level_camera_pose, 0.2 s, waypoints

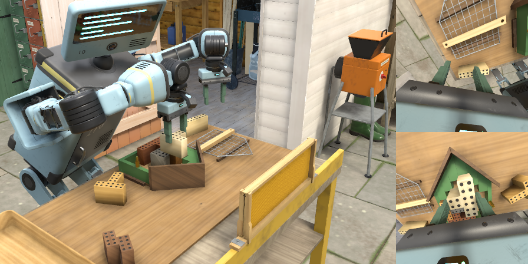R -75 595 1249, 0 100 -1, -62 -1 -79, 58. L 55 593 1546, 0 100 0, -96 0 -29, 53. Base. Camera 754, 0 42 91, 100 1 0
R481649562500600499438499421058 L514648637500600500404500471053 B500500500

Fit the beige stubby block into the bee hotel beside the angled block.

R482652572500600500438500421047 L514648637500600500405500470053 B499500500
